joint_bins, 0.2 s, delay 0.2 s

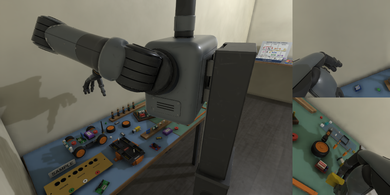R joints -26 26 54 86 60 -64 -44, 185 -710 52, -1 -2 -100, 95 -30 0, 13, tips 16 31 123, 25 61 125, 6 61 124, -13 41 58. L joints 104 32 -101 84 -108 58 -97, 587 -62 267, 0 0 -100, -100 0 0, 96, tips 17 13 122, 29 -106 123, 6 -107 125, -18 -107 121. Torso joints 786. Base. Camera -131 533 632, 48 -77 -42, -86 -51 -4

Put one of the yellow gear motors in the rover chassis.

126 127 118 148 133 116 125 0 128 130 127 128 128 128 128 128 128 128 129 127 128 128 128 129 128 128 128 255 128 128 128 128 128 128 128 128 128 128 128 128 128 128 128 128
